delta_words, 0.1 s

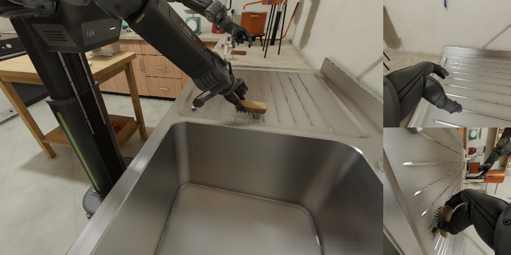R 154 277 498, 67 74 -5, 8 -1 100, 28, tips 12 17 104, 19 57 105, 4 58 105, -9 36 47, -18 35 43. L 228 181 894, 17 77 -62, -96 0 -26, 71, tips 13 2 104, 20 -81 105, 6 -80 106, -8 -34 55, -18 -33 50. Camera 1203, -1 58 81, 100 2 0

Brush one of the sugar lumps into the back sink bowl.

R left 5 up 3 near 17 tipnear 1 cw 2 close 15t507544478i498477490m500479490r500500500l501499501 L right 0 open 1t500500500i500500500m500500500l500500500
